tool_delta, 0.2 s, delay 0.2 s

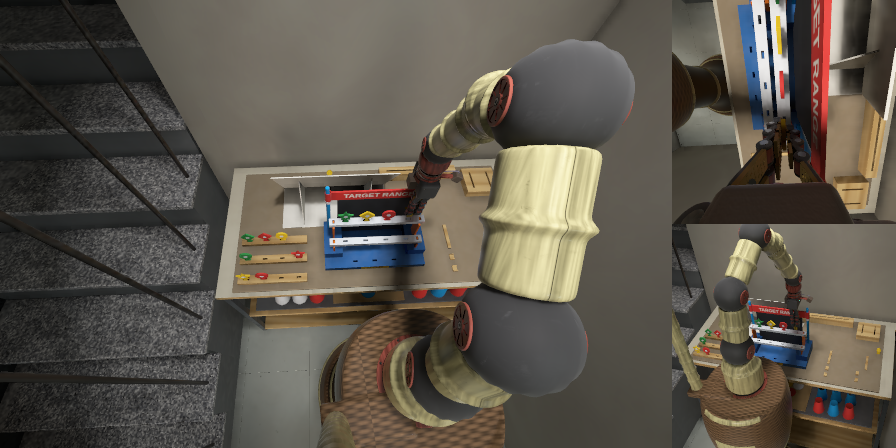R 242 799 493, 0 100 0, -4 0 100, 5. Base. Camera 1036, 0 88 48, 100 0 0

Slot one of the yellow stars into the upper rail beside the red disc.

R498501505500500500495 B500500500
